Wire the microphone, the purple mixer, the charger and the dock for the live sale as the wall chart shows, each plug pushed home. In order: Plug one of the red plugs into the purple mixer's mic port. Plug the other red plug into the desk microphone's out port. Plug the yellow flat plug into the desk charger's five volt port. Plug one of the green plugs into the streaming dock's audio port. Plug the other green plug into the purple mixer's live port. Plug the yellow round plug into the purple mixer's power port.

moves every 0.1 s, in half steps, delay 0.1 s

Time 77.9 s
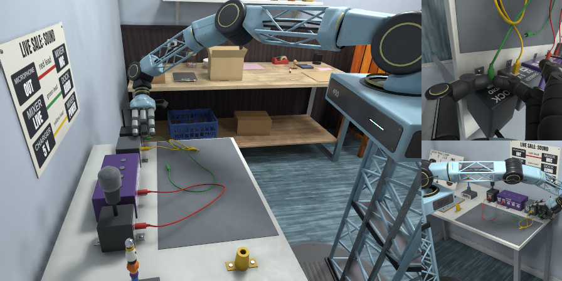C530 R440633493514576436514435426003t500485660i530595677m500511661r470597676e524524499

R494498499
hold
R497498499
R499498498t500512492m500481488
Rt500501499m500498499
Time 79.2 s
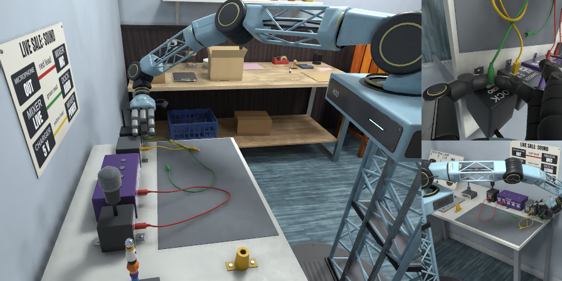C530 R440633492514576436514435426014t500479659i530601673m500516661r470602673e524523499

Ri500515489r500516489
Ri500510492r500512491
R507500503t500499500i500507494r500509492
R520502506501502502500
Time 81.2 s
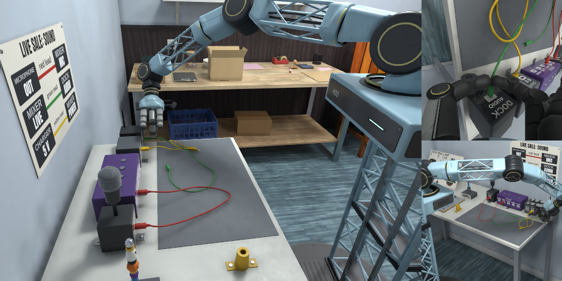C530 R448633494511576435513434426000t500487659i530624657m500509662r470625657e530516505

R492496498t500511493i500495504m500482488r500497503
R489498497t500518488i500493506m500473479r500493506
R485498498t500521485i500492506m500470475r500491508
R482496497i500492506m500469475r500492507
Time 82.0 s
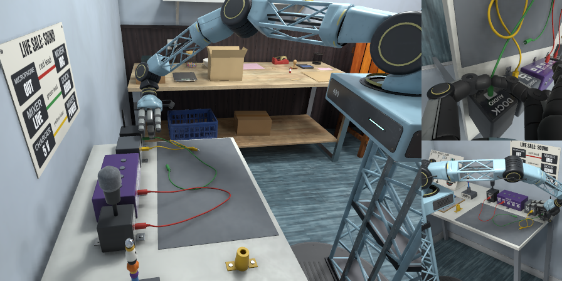C530 R446633494512575436512434426000t500487659i530610668m500508662r470611668e528519503

R471494499t500520485i500492505m500468474r500497502
Rt500520485i500492504r500497502
R472494496i500491504
Rt500520485i500493504
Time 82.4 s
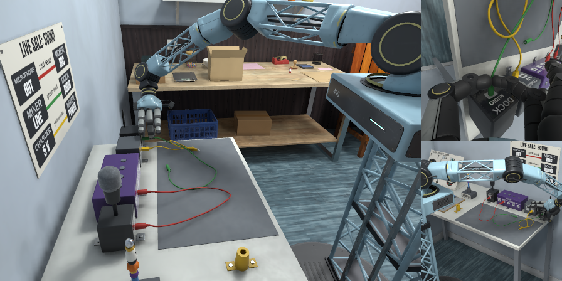C530 R446633494513575435512434426000t500488659i530602673m500508662r470607671e528520503

hold
hold
R485494498
R498494501i500499500
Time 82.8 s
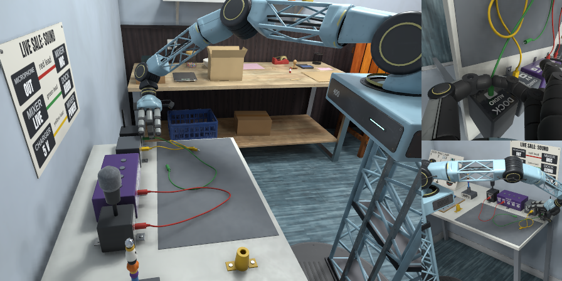C530 R446633494513575436512434426000t500488659i530595676m500508662r470606672e528519503

R502494503t500516488i500505497m500474479r500503498
Rt500504495i500517491m500491491r500509494
Rt500494499i500522487m500507497r500517487
R498496504t500491500i500520487m500510499
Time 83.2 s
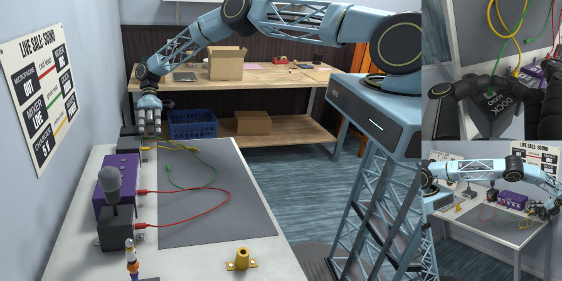C530 R446633493512575436513434426000t500487659i530605672m500508661r470611668e529517504

Rt500491500i500513490m500512500
R501500502t500495499i500510492m500507501
Rm500502500r500505496
R501500497t500500499
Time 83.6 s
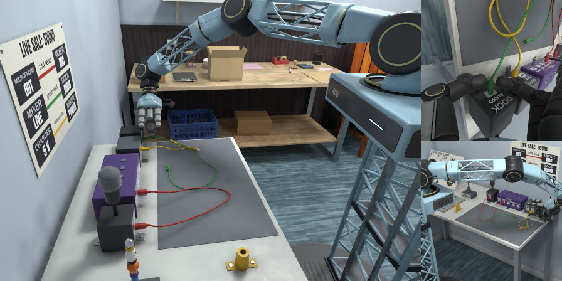C530 R446633494511576435513434426016t500479658i530623659m500519660r470620661e529517504

Ri500501499
hold
Rr500501499
hold
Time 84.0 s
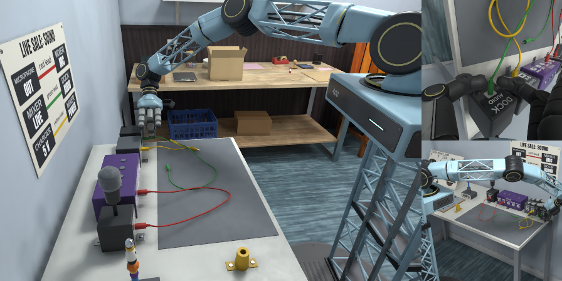C530 R446633494511576435513434426016t500479657i530624658m500518660r470624657e529517504

Ri500502498
R502494503
R511480514
R517470515502500503500t500498500m500503500
R519476493510500513500
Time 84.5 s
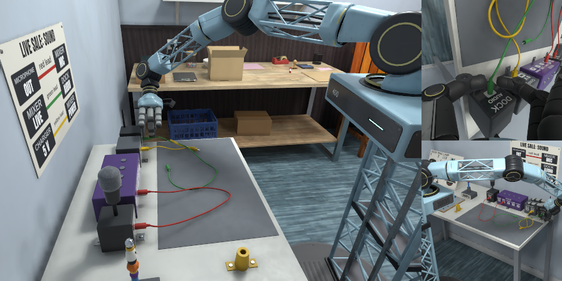C530 R447630496511576436513435425016t500479658i530623659m500518660r470625657e531513506

R518488468516500518500
R517492456520500521500
R517492456521502522500
R518494446522502524500
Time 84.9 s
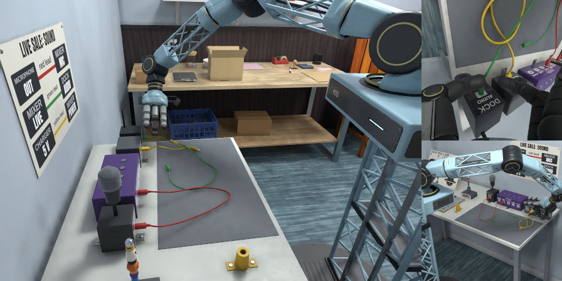C530 R450628490501583444520445419020t500477658i530623659m500521660r470625657e538494508

R522494430523504526500
R525496416525504525500
R531496405526504524500
R533498390527506521500
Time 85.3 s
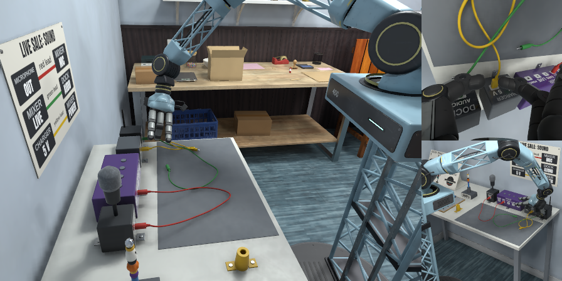C530 R455627476485590459526464410021t500477658i530623659m500521660r470625657e542475503

R533500387526506515500
R530500397520506506500e454432404
R527502410516506499500e449450400
R523508420514506492500e443462394
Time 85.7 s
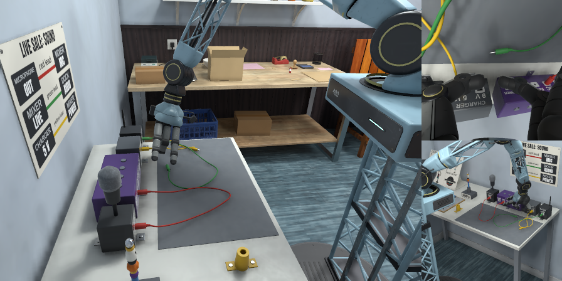C530 R461627455475594475525481405021t500477658i530623659m500521660r470625657e534461485

R521514423512504485500e439474387
R515518429513502483500e439484387
R515522437512502478500e443496394
R512520448510502468500e449512411
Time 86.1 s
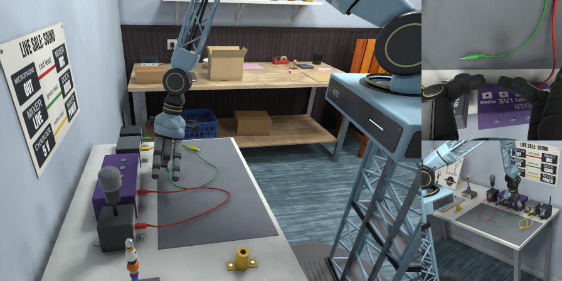C530 R465630442482597483521487403021t500477658i530623659m500521660r470625657e525458469

R508518460506502464500e457524435
R502510477503500475500e473520465
hold
R501500502
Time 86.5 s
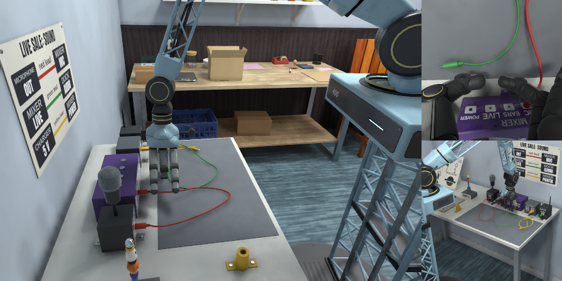C530 R467634434502599488517488402021t500477658i530623659m500521660r470625657e516461455

hold
hold
hold
R500514504
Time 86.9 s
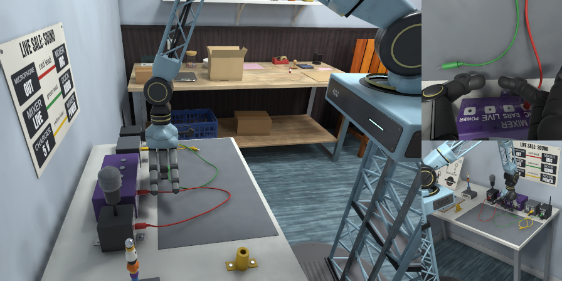C530 R467634434502599488518488402021t500477658i530623659m500521660r470625657e516461455

R498528508500502500500
R500536507
R504532502
R515520502
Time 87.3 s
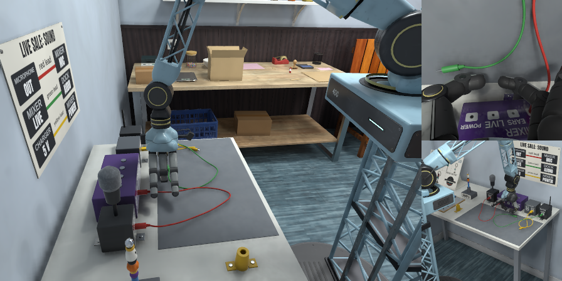C530 R467638435502599488517488402021t500477658i530623659m500521660r470625657e514465456

R529510505
R538502507
R539498506
R526484505
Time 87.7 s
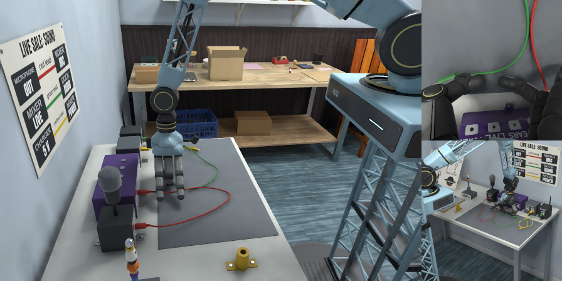C530 R473641436502599488517488402021t500477658i530623659m500521660r470625657e515465457

R512468504
R501462502
R497468499
R496480498
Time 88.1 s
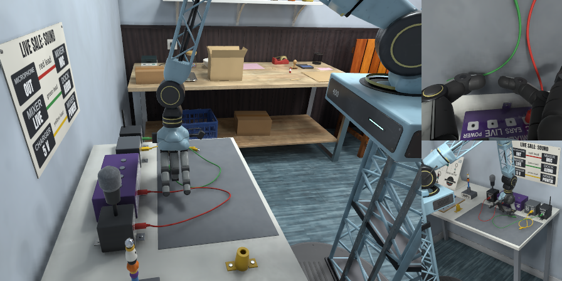C530 R475635437502599488517488402021t500477658i530623659m500521660r470625657e518459457

R499492498
hold
hold
R497500511500510500500t500497500m500503500
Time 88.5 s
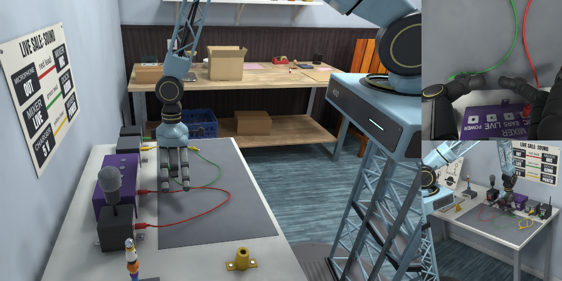C530 R475634436502599488517488402021t500477658i530623659m500521660r470625657e519459457

R493500523503522501500t500495500m500504500
R489500540503538501500
R486500546504548500500
R488502552504552500500
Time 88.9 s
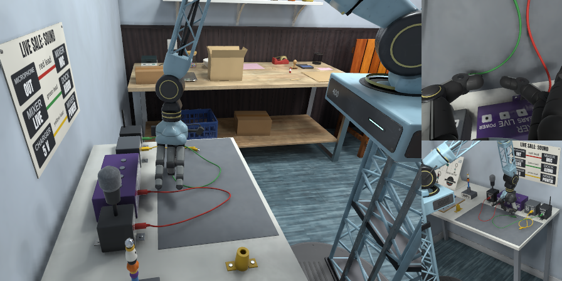C530 R473634443499599490493490401029t500473657i530623659m500525660r470625657e519458458

R486502546504546500500
R492500536504536500500
R494500525504524500500
hold
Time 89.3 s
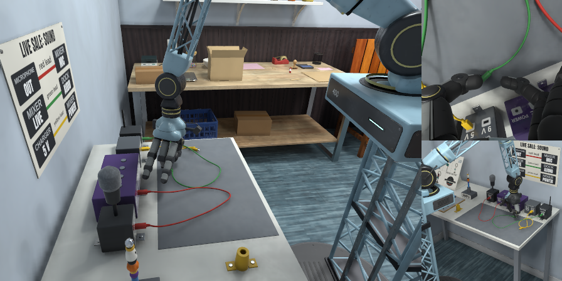C530 R471634451497600493467492406029t500472657i530623659m500525660r470625657e518458456

R498500504
R500498500500500500500
R500498500
hold
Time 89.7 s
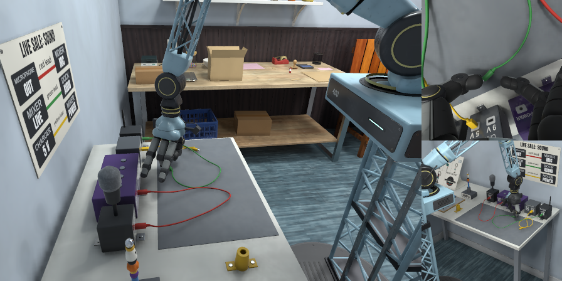C530 R471634451497600493466493406029t500472657i530623659m500525660r470625657e518458456

R498508501
R497522502
R498532501t500502500i500502498m500499499
R501534502t500504499i500501499m500496498r500497502
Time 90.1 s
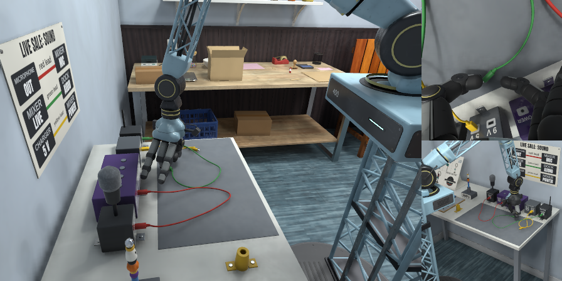C530 R470637452498600493466493406029t500473657i530623659m500525660r470625657e517461456

R506524506t500502500i500502498m500499500r500499500
R510512513t500502500i500502498m500498500r500499500
R510504513t500504499i500499500m500494498r500496503
Rt500506498i500495504m500490496r500495504
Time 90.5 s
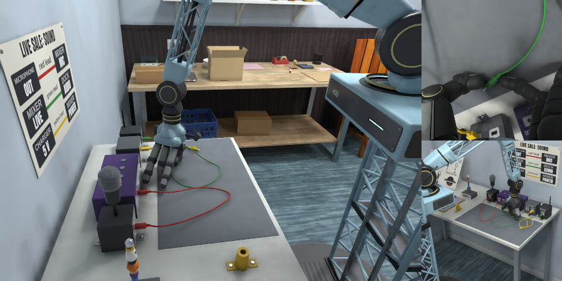C530 R472641454497600493466493406023t500476657i530621661m500522659r470622658e516464458

Rt500499501i500505496m500501501r500501500
Rm500505503
Ri500510491r500504497
Ri500505496r500502498
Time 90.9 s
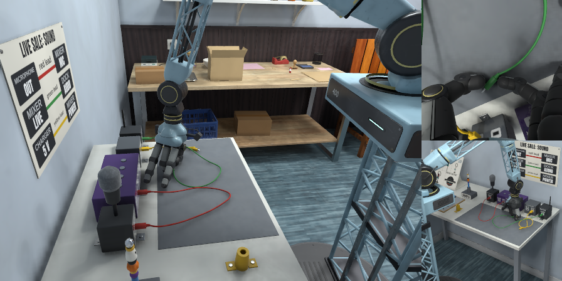C530 R472641454497600493466493406022t500476658i530621660m500521660r470623658e516464458

R504500502500504500500i500504497m500501500
R508500505500508500500r500501499
R511498507500516500500i500501499
R513500509500522500500
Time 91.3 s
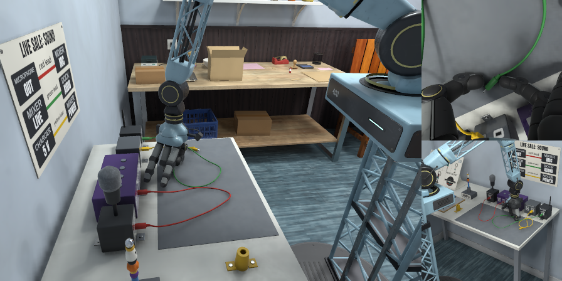C530 R473641455497600493461493408025t500475658i530625657m500523660r470625657e516463458

R513500509500526500500
R511500507500528500500t500501500m500499500
R508498505500520500500t500505500m500496500
R503500501500510500500m500495500
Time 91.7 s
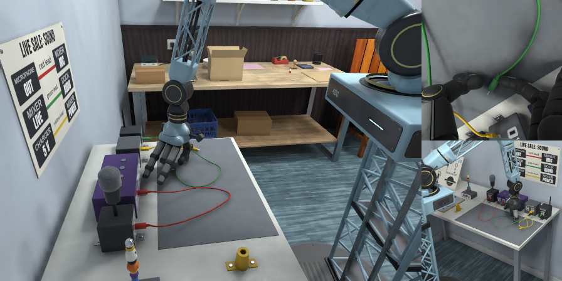C530 R475641456496600494445492417024t500475658i530623658m500522660r470625657e517462458

R499500498t500505500m500495500
Rm500495500
Rt500503500m500495500
Rt500503500m500495500
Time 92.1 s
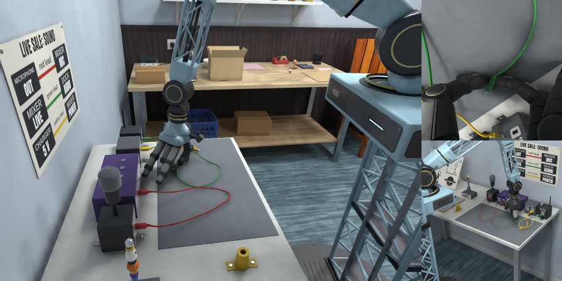C530 R475641456496600494444492417013t500480658i530623658m500517660r470625657e516462457

Rt500504500m500495500
Rt500504500m500495500
Rt500504500m500495500
Rt500505499m500498499
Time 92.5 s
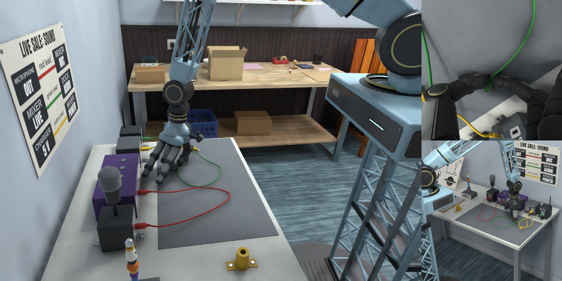C530 R475641456496600494444492417006t500483659i530623658m500512661r470625657e516462457

Rt500504497i500500499m500491495r500498502
Rt500511492i500497502m500481487r500494505
Rt500507495i500498501m500487492r500496503
Rt500501500i500503497m500498500r500501499
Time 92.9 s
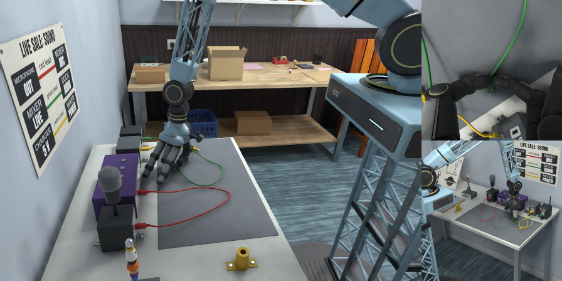C530 R475641456496600494444492417004t500484659i530618663m500511660r470622659e516462457

Rt500499501m500501501r500504496
Rt500499500i500507494m500502500
Rt500498500
Rt500498500m500503500
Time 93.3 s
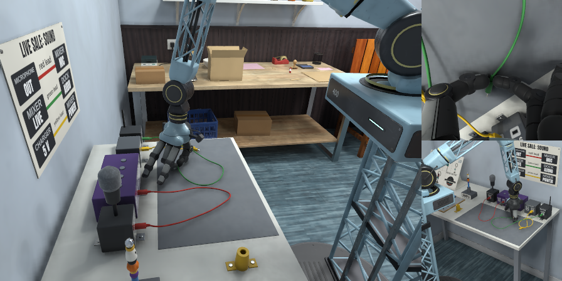C530 R475641456496600494444492417006t500483659i530619662m500513661r470624657e516462457

Rt500495500i500505496m500506500
Rt500495499m500507499
Ri500504496m500505499r500500501
Rt500498499
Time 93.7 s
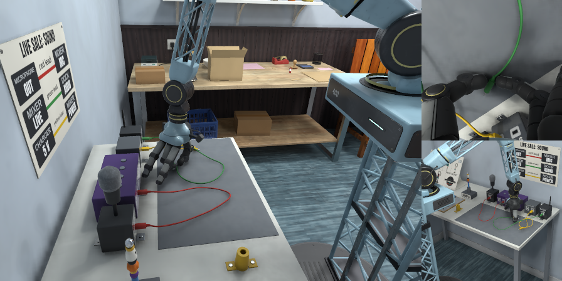C530 R475641456496600494444492417017t500479658i530623658m500519660r470625656e516462457

Rr500500501
hold
R498500501
R494500506
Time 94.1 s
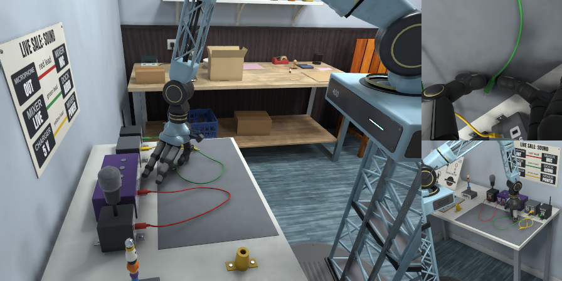C530 R475641456496600494444492417018t500478658i530624657m500520660r470624658e516462457

R492500510t500503500m500497500
Rt500505500m500495500
Rt500505500
Rt500504500m500495500
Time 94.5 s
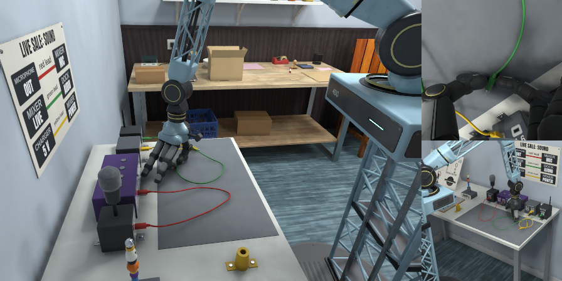C530 R474641457496600494444492417011t500482658i530624657m500516660r470624658e516463458

Rt500503500m500495500
Rt500503500m500495500
Rt500503497i500498502m500492495r500499500
Rt500510493i500494505m500482488r500497503
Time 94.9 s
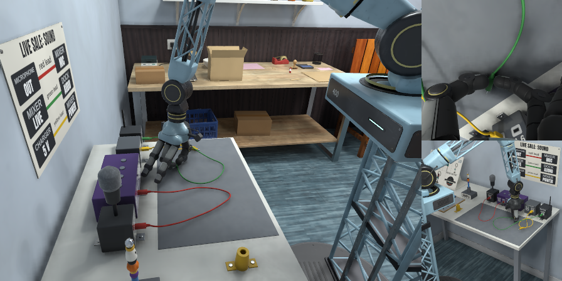C530 R474641457496600494444492417005t500484658i530624657m500512660r470623659e516463458

R500500500t500516488i500493506m500474480r500493505
Rt500518488i500492506r500492506
Rt500520487i500492506m500472481r500492506
Rt500521486i500492506r500492505
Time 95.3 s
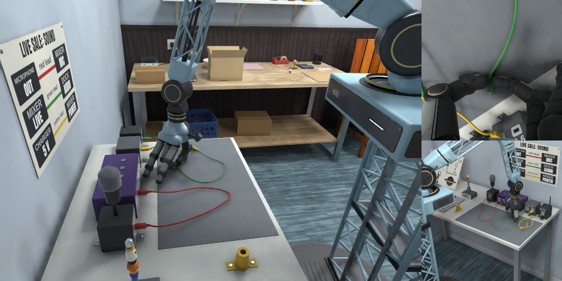C530 R474641457496600494444493417004t500483658i530617663m500511659r470615665e516463458

Ri500492505r500492505
Ri500492505r500492505
Ri500492505r500492505
Ri500492505r500492505
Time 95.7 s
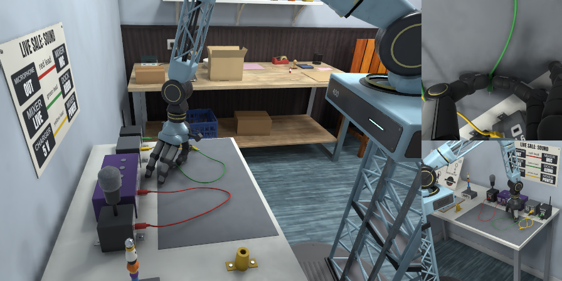C530 R474641457496600494444493417004t500484659i530607670m500511659r470606671e516463458

Ri500492505r500494503
Ri500493504
hold
R500498500i500497501r500497501
R501482497
